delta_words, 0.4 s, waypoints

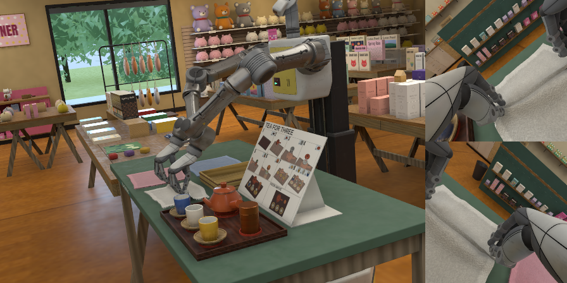R -251 546 1843, -1 100 0, -90 -1 -43, 0, tips 18 46 130, 26 59 136, 6 60 134, -11 61 131. L -183 546 1671, -1 100 -1, 95 1 30, 0, tips 17 -39 134, 26 -53 135, 3 -53 135, -11 -51 131. Base. Camera 593, -2 21 98, 99 11 0

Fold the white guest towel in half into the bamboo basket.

R right 1 down 11 open 31t497480503i500516500m500514502r500512500 L right 0t505461481i492523489m503512494r500499500 B500500500
